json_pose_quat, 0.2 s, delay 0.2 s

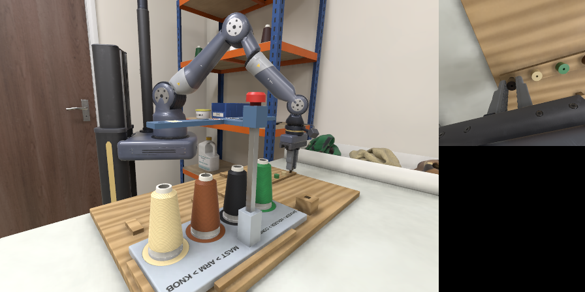R 518 -219 53, 0 1 -100, -83 -55 0, 17. Base. Camera 150 -935 284, 13 97 -21, 99 -13 2
{"arm": {"position": [0.518, -0.219, 0.053], "rotation": [0.002, -0.881, 0.473, 0.004], "gripper": 0.017}, "base": [0.000, 0.000, 0.000]}

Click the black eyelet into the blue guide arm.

{"arm": {"position": [0.483, -0.254, 0.127], "rotation": [0.002, -0.881, 0.473, 0.005], "gripper": 0.000}}
